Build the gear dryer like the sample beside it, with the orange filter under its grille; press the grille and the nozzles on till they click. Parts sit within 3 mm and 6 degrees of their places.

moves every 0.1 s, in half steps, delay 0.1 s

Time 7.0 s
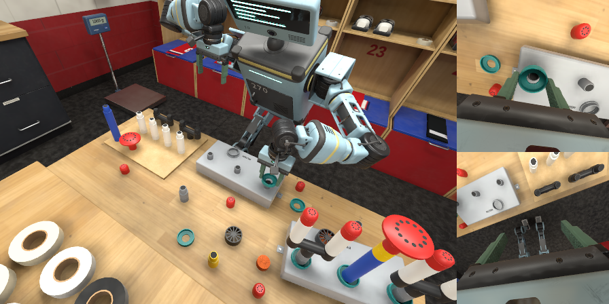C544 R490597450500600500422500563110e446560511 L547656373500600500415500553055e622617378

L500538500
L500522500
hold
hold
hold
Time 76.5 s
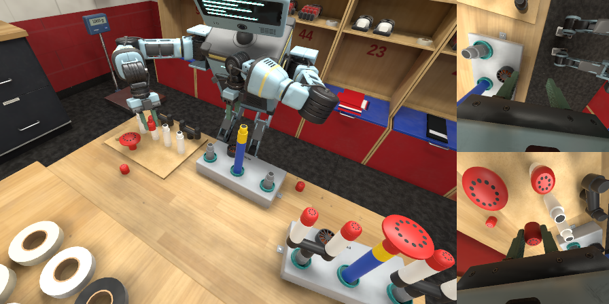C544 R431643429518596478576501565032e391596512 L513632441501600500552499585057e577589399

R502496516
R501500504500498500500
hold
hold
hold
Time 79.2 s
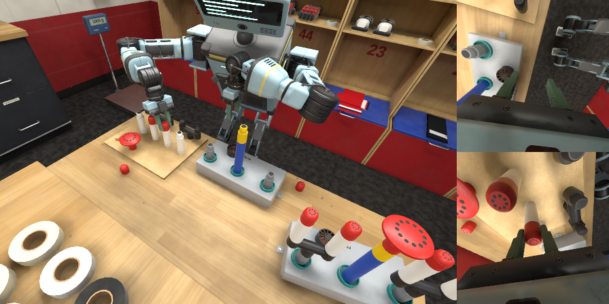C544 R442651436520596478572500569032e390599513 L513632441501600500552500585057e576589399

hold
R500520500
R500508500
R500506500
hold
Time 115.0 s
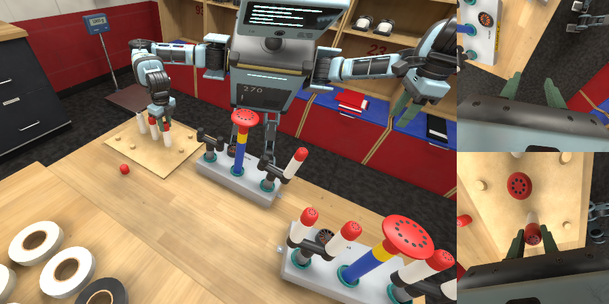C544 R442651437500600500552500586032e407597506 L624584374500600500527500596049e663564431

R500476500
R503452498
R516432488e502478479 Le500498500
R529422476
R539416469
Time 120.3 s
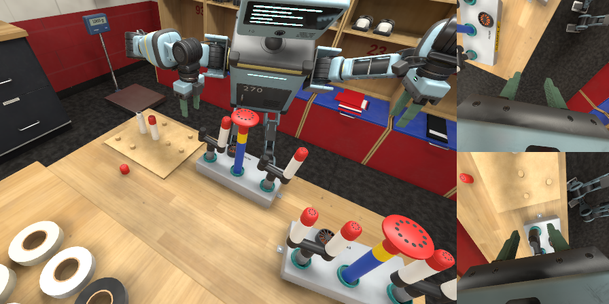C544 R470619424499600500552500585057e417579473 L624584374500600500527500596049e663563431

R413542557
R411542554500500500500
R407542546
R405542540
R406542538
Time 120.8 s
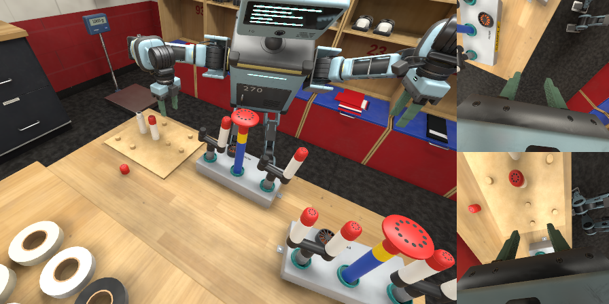C544 R446630438500600500552501585057e407591500 L624584374500600500527500596049e663563431

R409542538500500500500
R423536537
R441528531
R466516518500498500500
R485506506
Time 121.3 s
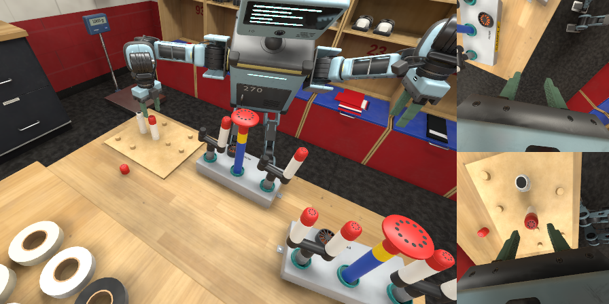C544 R426640447500600499552500585057e407598520 L624584374500600500527500596049e663563431

R496502501
hold
hold
hold
R502516499500502500500
R502534496
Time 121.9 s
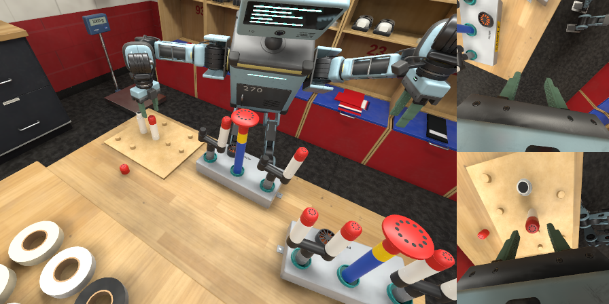C544 R425641447500600499552501586057e408598522 L624584374500600500527500596049e663563431

R500544497
R500544500
R500534500
R500520500
R500508500
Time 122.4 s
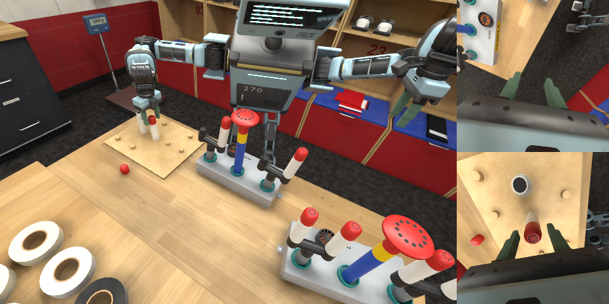C544 R425651447500600500552500585057e408599522 L624584374500600500527500596049e663563431

hold
hold
R500500500
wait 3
Re500490500 Le499500498
hold
hold
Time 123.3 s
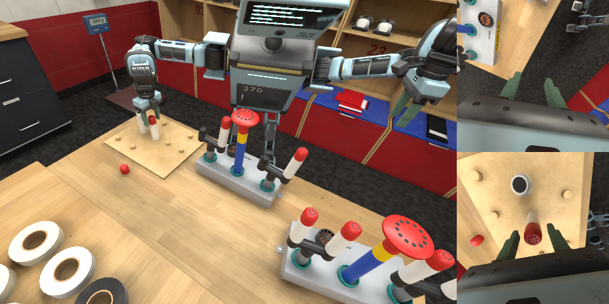C544 R425651447500600500552500585057e408598523 L624584374500600500527500596049e663563431

Re500490500 Le501500502
hold
Re500488500 Le500500500
hold
Re502490499
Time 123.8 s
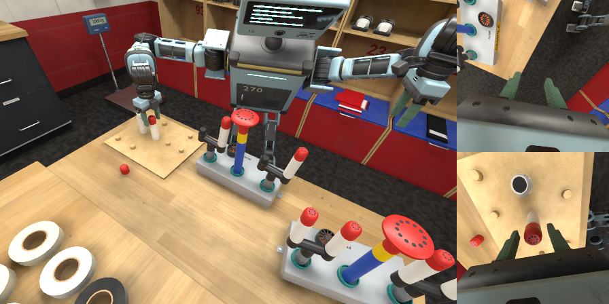C544 R425651447500600500552500585057e408595523 L624584374500600500527500596049e663563431

hold
Re502486499 Le500500500
hold
Re502484499 Le500502500
hold
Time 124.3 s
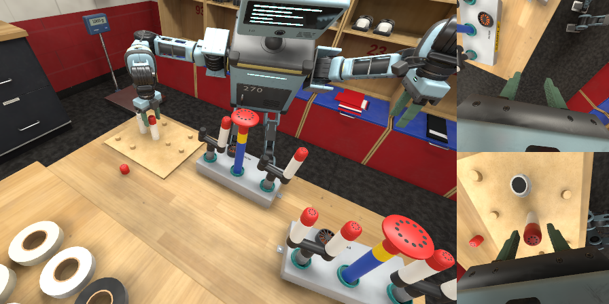C544 R425651447500600500552500585057e408593522 L624584374500600500527500596049e663563431

R500500500e502484496
Re502480499
Re502482499
Re503480500
hold
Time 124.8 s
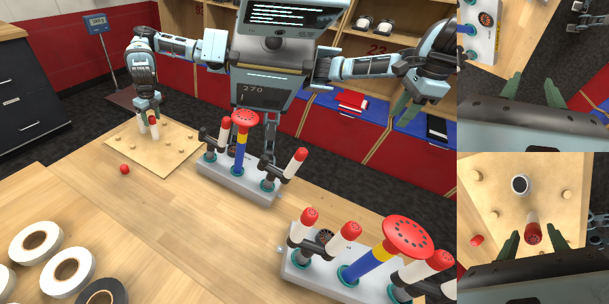C544 R425651447501600500552500585057e408588522 L624584374500600500527500596049e663563431

hold
hold
hold
R500500500501500502460
R500500500501500502460
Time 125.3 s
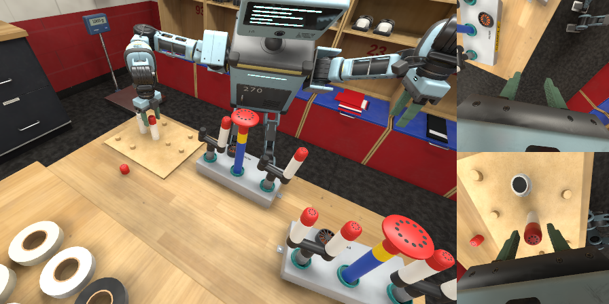C544 R425651447500600500552500585055e408587522 L624584374500600500527500596049e663564431

R500500500500500500460
R500500500500500500466
hold
R500486500
R500464500
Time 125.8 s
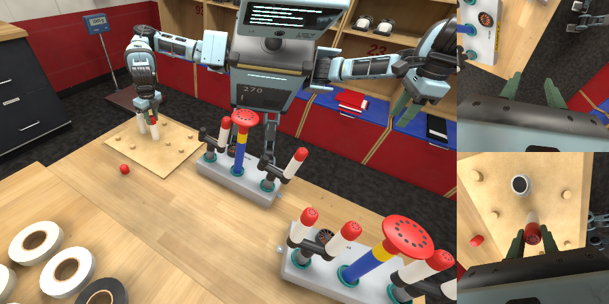C544 R425651447500600500552500585032e408587522 L624584374500600500527500596049e663564431

R510448493
R528442481
R546438471
R554434465e491598414
R551440467e500590406
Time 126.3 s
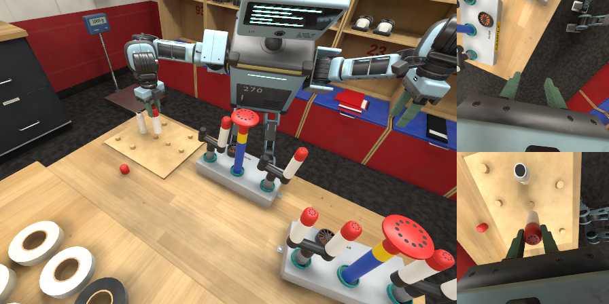C544 R432636442500600500552500585032e407594516 L624584374500600500527500596049e663564431

R541454475500500500500e506548421
R534464479e506508441
R533466481e501480462
R534466479e503468463
R536462478e504464462
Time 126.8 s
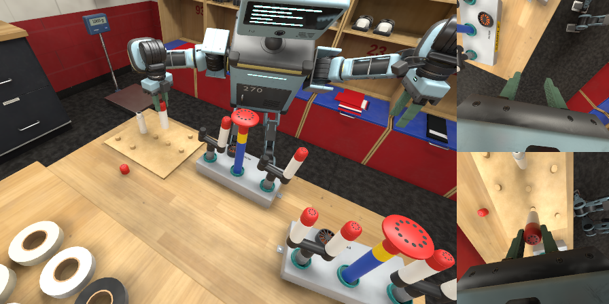C544 R442624436499600500552500585032e408604497 L624584374500600500527500596049e663564431

R539458476e506462458
R545452474499500498500e512460449
R558444467e519452438 Le501500502
R567440463e526444431 Le500498500
R573442461e535442427
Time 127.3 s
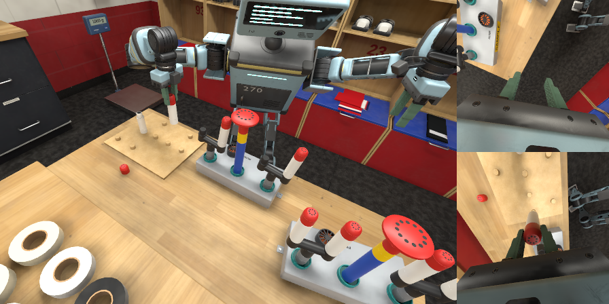C544 R455612429500600500552500585032e410593484 L624584374500600500527500596049e663564431

R576448458e539444431
R578458454e545436437
R575470457e545436449
R563482461e540450460
R543494471e531476467
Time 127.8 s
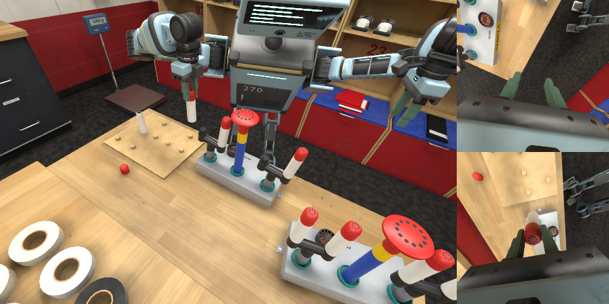C544 R475600417500600500552500585032e421577466 L624584374500600500527500596049e663563431

R522500483e516494481
R510502493e507496492
hold
hold
hold
hold
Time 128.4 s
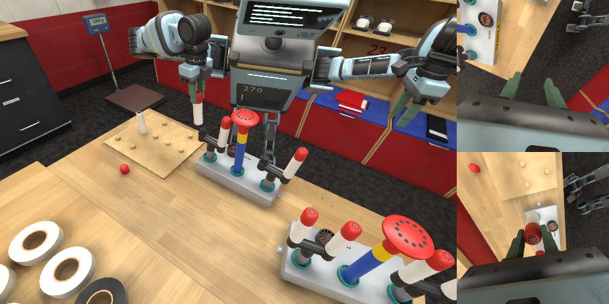C544 R480600414500600500552500585032e426573462 L624584374500600500527500596049e663563431

hold
R516506488e512492489
R530516477501498502500e521482482
R526518481e518488484
R510518490e505500494
R502518496
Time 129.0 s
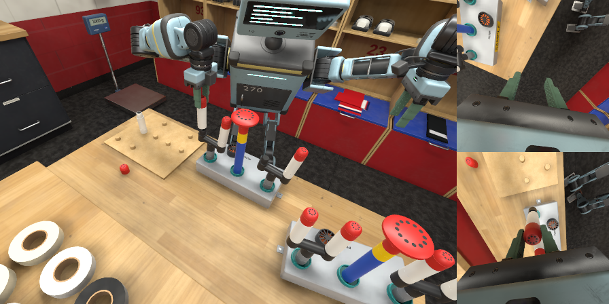C544 R484603411499600500551500586032e429571459 L624584374500600501527500596049e663564431

R498520501
R496520505
R492516506
R490514507
R490516507
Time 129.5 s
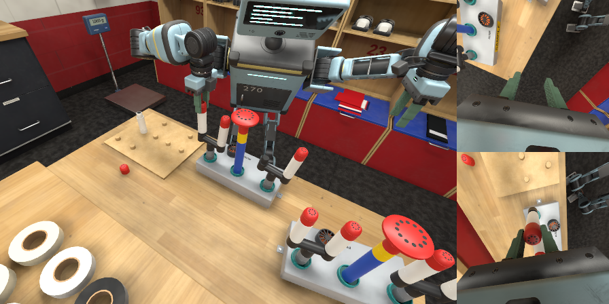C544 R484608411499600500551500586032e427573460 L624584374500600500527500596049e663563431

R494518505
R498516501
R500510500
hold
hold
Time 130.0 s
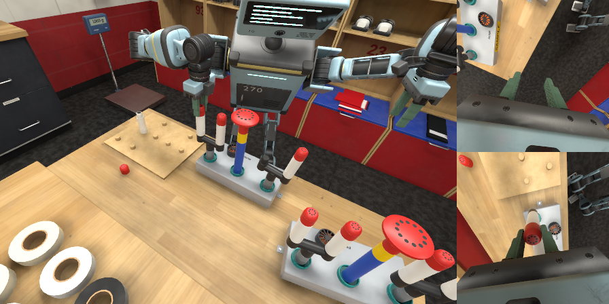C544 R482612412499600500551500586032e426576461 L624584374500600500527500596049e663563431

hold
R500500500500500500525
R500498500
hold
R500494500
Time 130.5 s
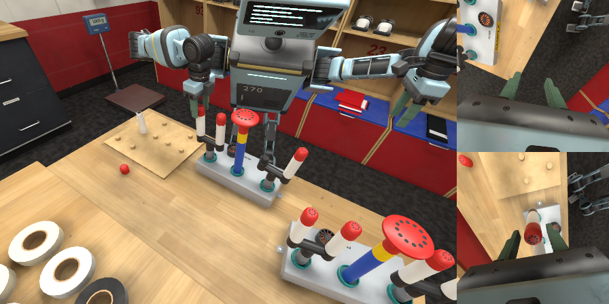C544 R482612412500600500551500586057e425576461 L624584374500600500527500596049e663563431

R500472500
R497450500
R485444496
R467452492
R439480488e484500522
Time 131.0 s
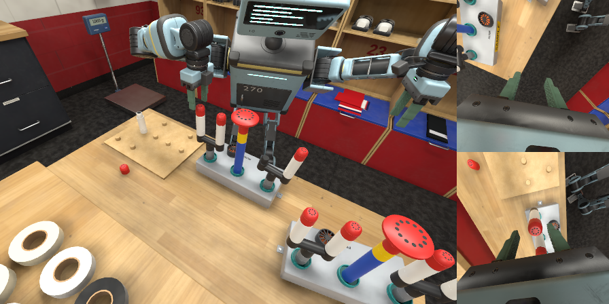C544 R480602412499600500551500586057e427572461 L624584374500600500527500596049e663563431

R414510484e472512533
R403534480
R404548479
R408560481
R412564483
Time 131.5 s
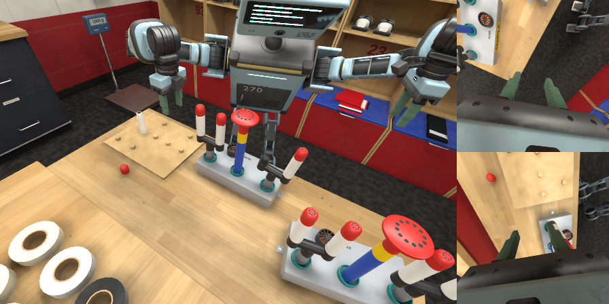C544 R457608407500600500551500586057e420577468 L624584374500600500527500596049e663563431

R415570483
R421574484
R426580485
R432584486
R435588486e494526515
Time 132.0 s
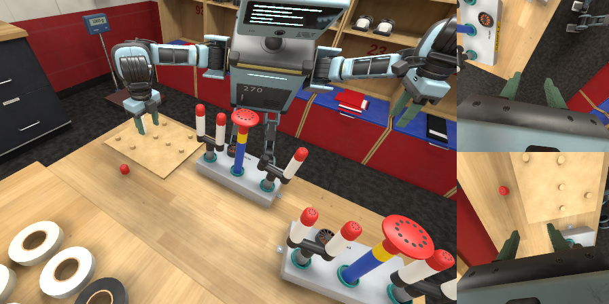C544 R435628402500600500551500586057e415587475 L624584374500600500527500596049e663563431

R436588488e494526509
R435586486e497526502
R435586486499502498500e499526498
R432584483
R432580483
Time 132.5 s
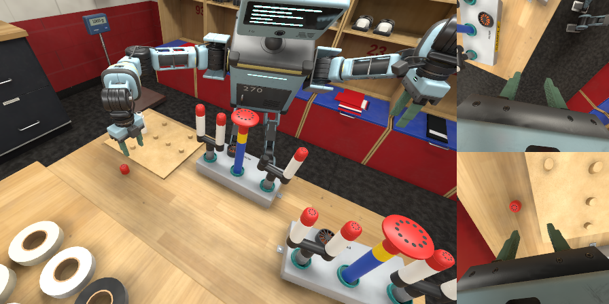C544 R418652398501600500552500585057e413594476 L624584374500600500527500596049e663564431

R442566486
R453550490
R472528493
R488512497
hold
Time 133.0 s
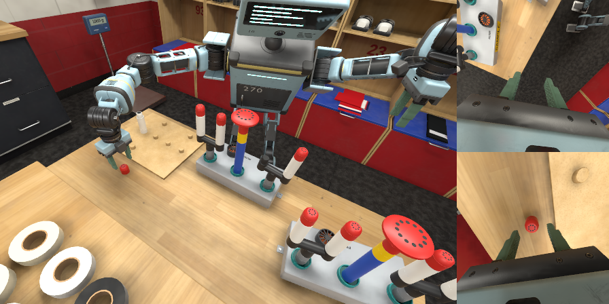C544 R405666395501600500552500585057e415600472 L624584374500600500527500596049e663564431

hold
hold
hold
R502518499
R500536497
R500546497
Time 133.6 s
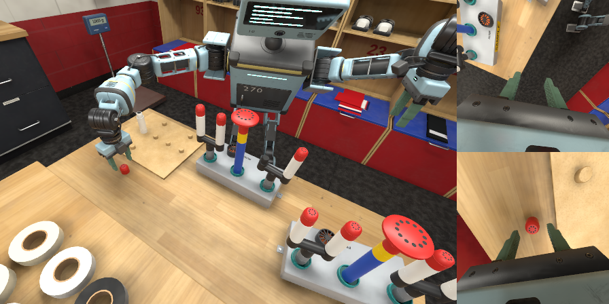C544 R405668395500600500552500585057e415601471 L624584374500600500527500596049e663564431

R502544499
R500534500498500501500
R498520501
R500508500
hold
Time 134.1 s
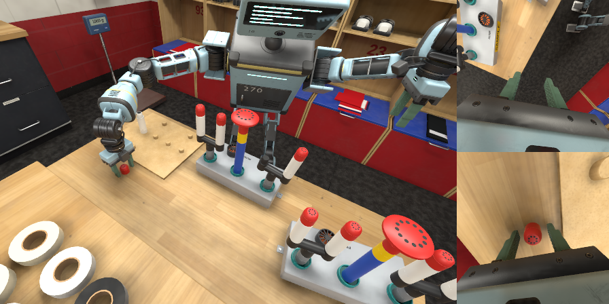C544 R405677395500600499552501585057e416605470 L624584374500600500527500596049e663564431

R500500500
hold
R500500500500500500460
R500500500500500500460
R500500500500500500460
R500500500500500500460
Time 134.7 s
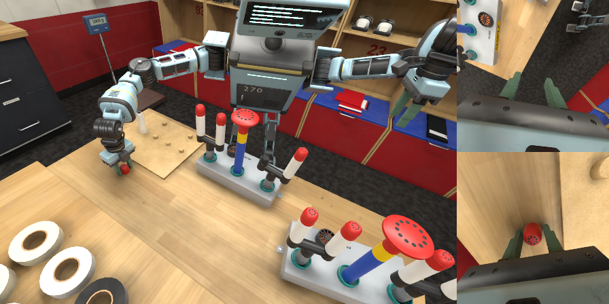C544 R405677395500600499552501585034e416605470 L624584374500600500527500596049e663564431

hold
hold
R500498503
R498480511
R497460522
R495444546
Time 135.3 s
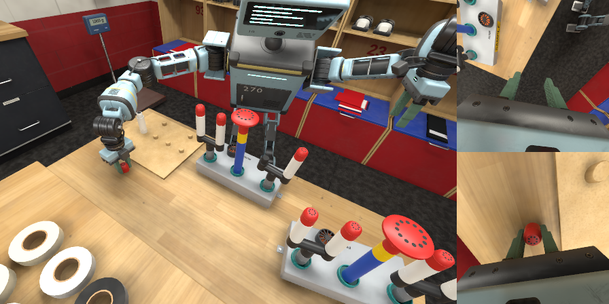C544 R405674397500600499552501585031e416604471 L624584374500600501527500596049e663564431

R490436570
R489434583
R492436586
R493438588
R495442591
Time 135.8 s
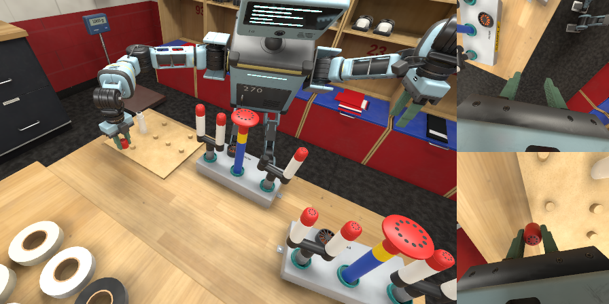C544 R403657416499600498552502585031e408599492 L624584374500600500527500596049e663564431

R498448594
R498454598
R499462603
R500468600
R499476586e512510576 Le500498500
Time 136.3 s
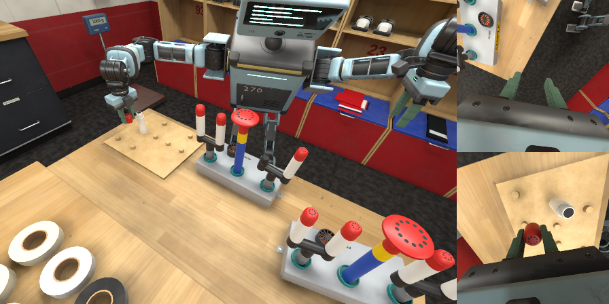C544 R402645442499600498552502585031e407598517 L624584374500600501527500596049e663564431

R499484566e512512556
R499492538
R499498518
hold
hold
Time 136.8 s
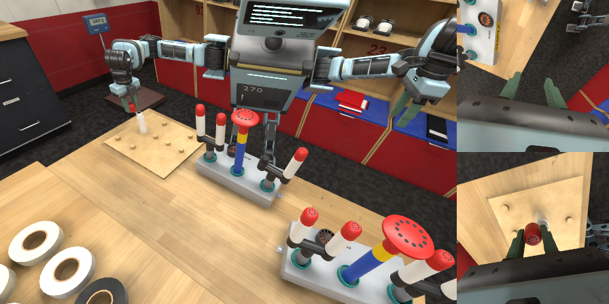C544 R402642455500600499552501585031e409600531 L624584374500600500527500596049e663563431

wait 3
R520506510502500499500
R536512518
R531516515
R515518506
R504530502
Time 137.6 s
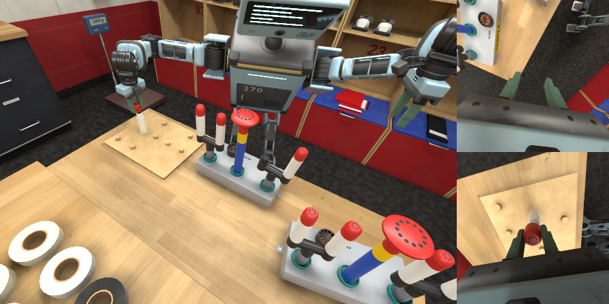C544 R407644457500600500552500585031e410600534 L624584374500600500527500596049e663563431

R500542500
R500548500
R498548501
R498538501
hold
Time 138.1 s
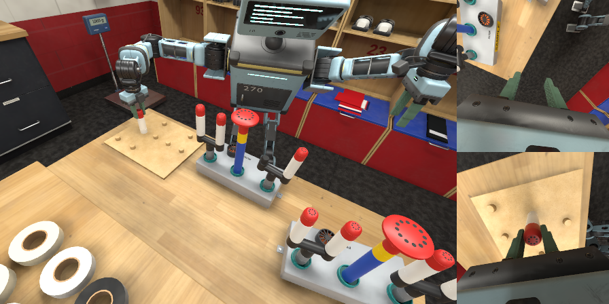C544 R408652457500600499552501585032e411599535 L624584374500600500527500596049e663563431

hold
hold
R498504501e498506501
R500476500e499506496
R510450493e495502486
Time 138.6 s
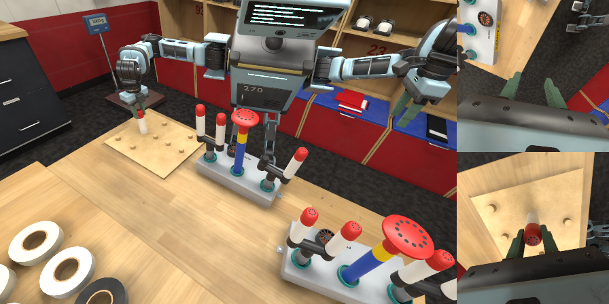C544 R408652457500600499552501585031e411600535 L624584374500600500527500596049e663564431

R525436484
R548436467
R565440449
R573444441
R575448440
